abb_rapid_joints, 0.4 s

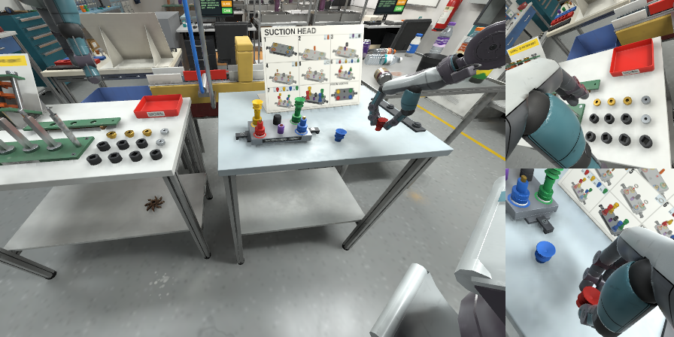R joints 118 127 -79 121 96 -55 0, 389 -687 74, 0 -1 -100, 99 -10 0, 14, tips 21 40 151, 33 75 154, 9 74 153. L joints 138 24 -74 99 68 -98 70, 768 -45 265, 0 0 -100, -100 0 0, 119, tips 22 14 152, 30 -130 154, 6 -130 154. Torso joints 288. Base. Camera 240 -51 379, 55 -44 -71, -62 -78 0
T_ROB_R: MoveAbsJ [118.2,127.5,-78.7,120.9,96.2,-55.2,0.0], vmax, fine, tool0;
T_ROB_R: g_MoveTo 14.4;
T_ROB_R: Set_thumb [20.7,39.8,151.5];
T_ROB_R: Set_index [33.4,75.2,153.6];
T_ROB_R: Set_middle [9.0,73.9,153.1];
T_ROB_L: MoveAbsJ [137.8,24.2,-73.9,98.8,68.2,-98.2,69.8], vmax, fine, tool0;
T_ROB_L: g_MoveTo 119.0;
T_ROB_L: Set_thumb [21.5,13.5,151.9];
T_ROB_L: Set_index [29.9,-129.7,153.6];
T_ROB_L: Set_middle [5.8,-130.2,154.5];
Set_torso [287.6];
Set_base [0.0,0.0,0.0];

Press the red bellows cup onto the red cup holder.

T_ROB_R: MoveAbsJ [116.9,119.5,-73.0,124.6,96.0,-58.1,4.9], vmax, fine, tool0;
T_ROB_R: g_MoveTo 0.1;
T_ROB_R: Set_thumb [24.6,59.8,145.4];
T_ROB_R: Set_index [31.4,63.2,150.6];
T_ROB_R: Set_middle [8.0,63.8,150.0];
